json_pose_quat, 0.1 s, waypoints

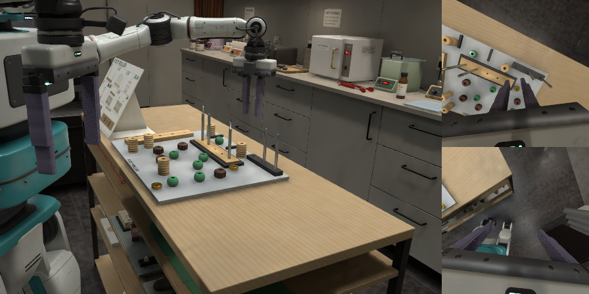R 318 -195 274, 0 0 -100, 0 -100 0, 128. L 531 506 187, -1 0 -100, 94 -33 -1, 30. Base. Camera 655 -749 493, -16 93 -32, 98 18 3
{"right": {"position": [0.318, -0.195, 0.274], "rotation": [0.000, 1.000, 0.000, 0.001], "gripper": 0.128}, "left": {"position": [0.531, 0.506, 0.187], "rotation": [0.002, -0.815, -0.579, 0.004], "gripper": 0.030}, "base": [0.000, 0.000, 0.000]}

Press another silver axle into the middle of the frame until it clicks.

{"right": {"rotation": [0.000, 1.000, 0.000, 0.000]}, "left": {"position": [0.578, 0.479, 0.184], "rotation": [0.001, -0.819, -0.573, -0.001]}}
